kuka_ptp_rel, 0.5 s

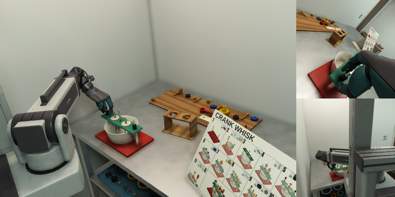R joints -57 87 15 -40 -106 112, 400 307 984, 7 -11 -99, 50 -86 12, 28, tips 15 26 122, 24 69 123, 6 69 123, -8 31 75, -18 31 67. Torso joints 696. Base. Camera -26 -919 1701, 42 78 -47, 84 -53 -11

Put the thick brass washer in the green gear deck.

PTP_REL {A1 0.06, A2 2.65, A3 -1.2, A4 -0.54, A5 -1.98, A6 -1.85}
GRIP(28.2)
SET_ring({ring_x 0.1, ring_y 1.0, ring_z 3.2})
SET_little({little_x -0.8, little_y 0.3, little_z 2.6})
